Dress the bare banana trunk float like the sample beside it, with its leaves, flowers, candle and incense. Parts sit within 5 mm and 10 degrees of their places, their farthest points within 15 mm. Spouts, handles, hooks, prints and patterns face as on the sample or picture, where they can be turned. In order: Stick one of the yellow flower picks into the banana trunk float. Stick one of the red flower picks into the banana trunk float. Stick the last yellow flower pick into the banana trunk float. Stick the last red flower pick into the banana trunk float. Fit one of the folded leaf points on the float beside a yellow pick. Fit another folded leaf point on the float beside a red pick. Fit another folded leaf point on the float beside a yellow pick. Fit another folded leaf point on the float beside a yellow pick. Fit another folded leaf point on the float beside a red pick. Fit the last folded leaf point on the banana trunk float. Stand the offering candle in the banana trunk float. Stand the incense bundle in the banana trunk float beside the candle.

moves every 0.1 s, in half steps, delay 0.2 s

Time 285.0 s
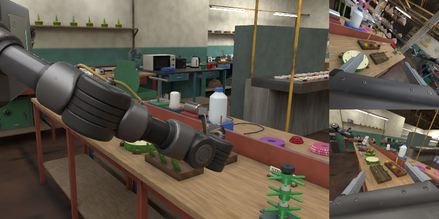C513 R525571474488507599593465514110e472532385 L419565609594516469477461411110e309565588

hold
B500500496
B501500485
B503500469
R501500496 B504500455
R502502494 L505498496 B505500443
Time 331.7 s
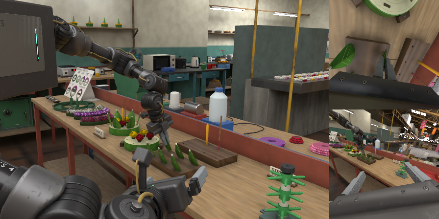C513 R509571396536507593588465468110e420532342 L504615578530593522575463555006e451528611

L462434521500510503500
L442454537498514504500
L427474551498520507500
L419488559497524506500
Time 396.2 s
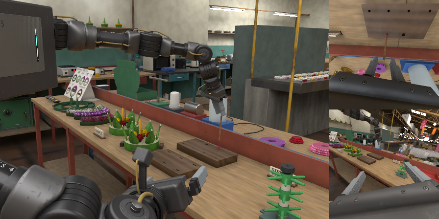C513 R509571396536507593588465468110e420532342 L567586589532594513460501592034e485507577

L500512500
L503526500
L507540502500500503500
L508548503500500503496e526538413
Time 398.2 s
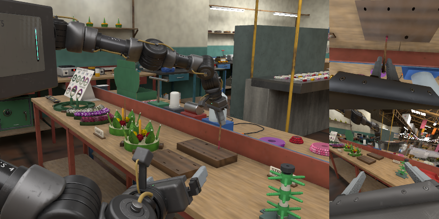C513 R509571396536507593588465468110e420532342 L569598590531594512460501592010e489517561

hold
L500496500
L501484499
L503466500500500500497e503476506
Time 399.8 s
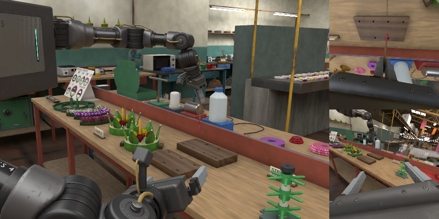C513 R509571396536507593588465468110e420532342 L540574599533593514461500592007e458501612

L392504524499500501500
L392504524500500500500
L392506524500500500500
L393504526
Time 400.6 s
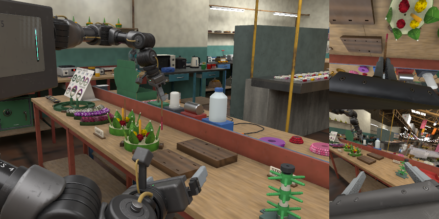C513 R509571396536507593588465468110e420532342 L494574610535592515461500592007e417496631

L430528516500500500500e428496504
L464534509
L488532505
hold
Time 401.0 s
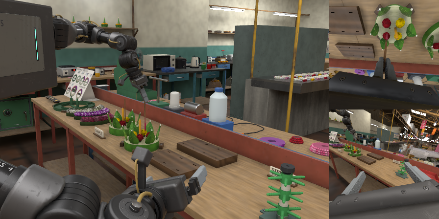C513 R509571396536507593588465468110e420532342 L477578614536592515461500592007e402494632

L500504500
hold
hold
hold
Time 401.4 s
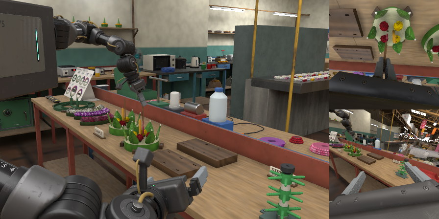C513 R510571396536507593588465468110e420532342 L476581614535592515461500592007e402494632

hold
L503500500
hold
hold
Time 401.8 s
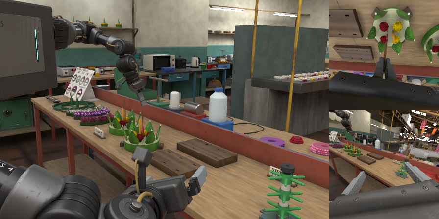C513 R509571396536507593588465468110e420532342 L476581614535592515461500592007e402494632

hold
L499512501
L499524501499500499500
L499530499
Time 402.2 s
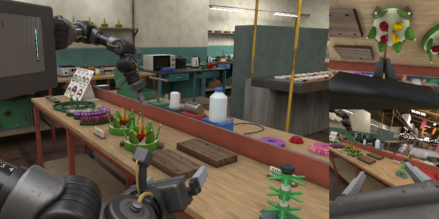C513 R509571396536507593588465468110e420532342 L476581614536592515461500592007e402494632

L499532499
L497526500
L499520501
L500518500
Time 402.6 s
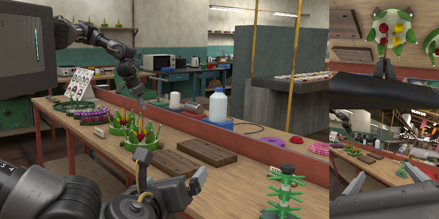C513 R509571396536507593588465468110e420532342 L476588614536592515461500592007e404495632

L500522500
L499528499
L500532500
L499534501
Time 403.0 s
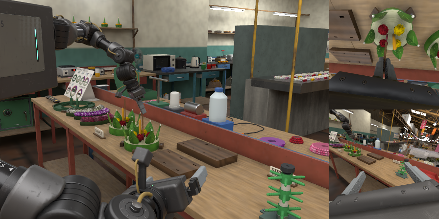C513 R509571395536507593588465468110e420532342 L476592614537592515461500592007e406495632

L500532503
L499522501
L497512500
L499506501
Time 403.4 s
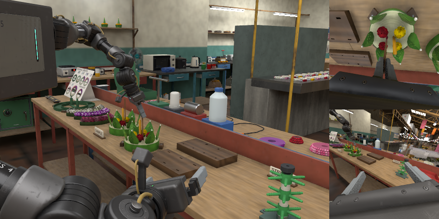C513 R509571395536507593588465468110e420532342 L476596614537592515461500592007e407496632

L500500503
hold
hold
hold
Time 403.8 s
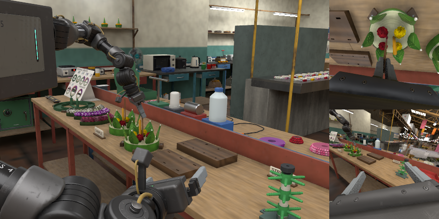C513 R510571396536507593588465468110e420532342 L476596614536592515461501592007e407496632

L499498499500500500515
hold
hold
hold
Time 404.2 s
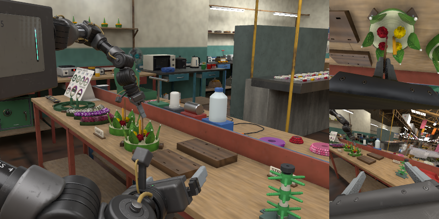C513 R509571396536507593588465468110e420532342 L476596614537592515461501592007e407496632

L499496499
L499486499e491502503
L500470500e481504504
L500444500
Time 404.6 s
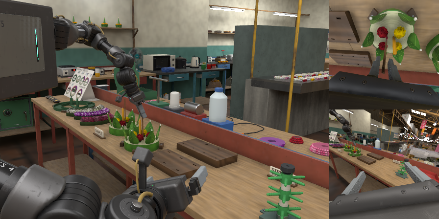C513 R509571396536507593588465468110e420532342 L476596614536592515461501592022e406496632

L494426505500500500540
L474428525500500500540
L453440544501500501540
L436458560501500501540
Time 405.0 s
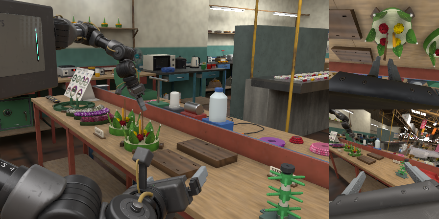C513 R509571396536507593588465468110e420532342 L475583615537592514461501592022e397494632

L430474568500500500533e403490487
L432482568
L440486559
L456490544
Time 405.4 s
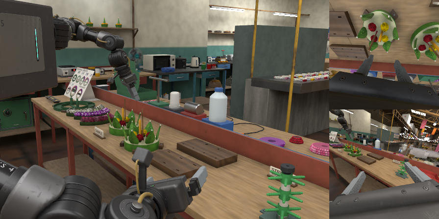C513 R509571396536507593588465468110e420532343 L461575628536592515461501592070e377490629

L472492529
L487496515
hold
L500500500
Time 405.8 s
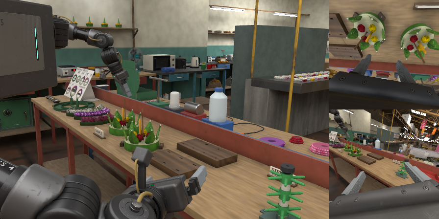C513 R509571396536507593588465468110e420532343 L453572637536592515461501592070e369489627

hold
hold
hold
hold
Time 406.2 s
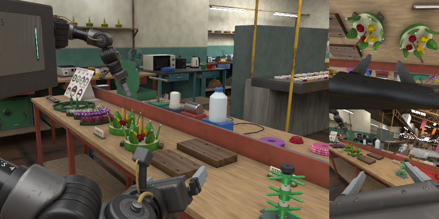C513 R509571396536507593588465468110e420532343 L453572637536592515461501592070e369489627

hold
hold
hold
hold
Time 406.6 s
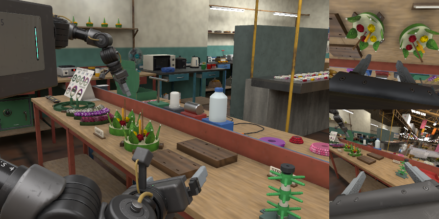C513 R509571396536507593588465468110e420532343 L453572637536592515461501592070e369489627

hold
hold
hold
hold
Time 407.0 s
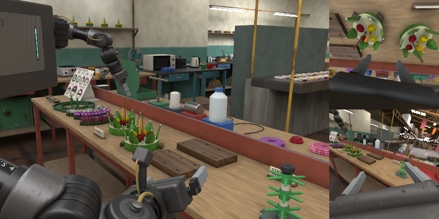C513 R509571396536507593588465468110e420532343 L453572637536592515461501592070e369489627

done
